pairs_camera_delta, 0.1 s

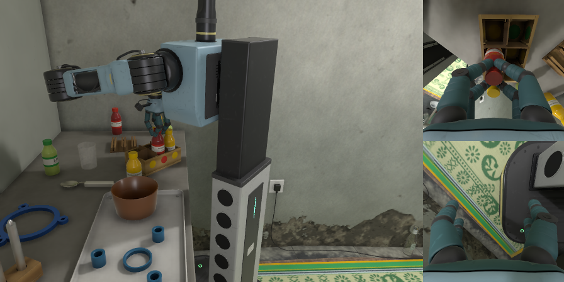R 150 420 1439, 17 96 24, -56 30 -77, 112, tips 19 -66 131, 19 66 131, -19 66 131, -19 -66 131. L -202 -35 1166, -2 93 38, -76 -26 59, 0, tips 19 8 131, 19 -7 131, -19 -6 130, -19 7 131. Base. Camera 1359, 3 -93 -38

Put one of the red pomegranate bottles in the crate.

R: position x=+0 y=+0 z=+0 thumb thumb_x=+0 thumb_y=+0 thumb_z=+0 index index_x=+0 index_y=+0 index_z=+0 middle middle_x=+0 middle_y=+0 middle_z=+0 ring ring_x=+0 ring_y=+0 ring_z=+0 | L: position x=+0 y=+16 z=+6 rotation rx=+0.2 ry=-0.1 rz=+0.0 thumb thumb_x=+0 thumb_y=-4 thumb_z=-1 index index_x=+0 index_y=+8 index_z=-3 middle middle_x=+0 middle_y=+7 middle_z=-3 ring ring_x=+0 ring_y=-7 ring_z=-3 | base forward=+0 left=+0 turn_left=+0.0
